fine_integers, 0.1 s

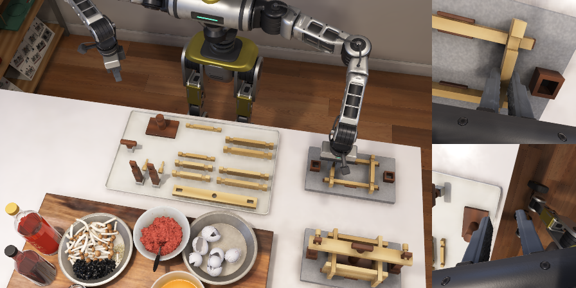R 350 -260 223, 0 0 -100, -84 -54 0, 32. L 410 532 51, 0 0 -100, 11 -99 0, 11. Base. Camera 1197 418 1432, -48 -19 -86, -30 95 -4
34980,-26006,22294,-27547,15074,-43,3176,40961,53185,5051,-31368,-1653,-27,1114,0,0,0

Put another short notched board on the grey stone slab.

35001,-25987,22304,-27551,15078,-37,3176,40970,53197,4923,-31379,-1659,-50,2814,-14,-1,-1
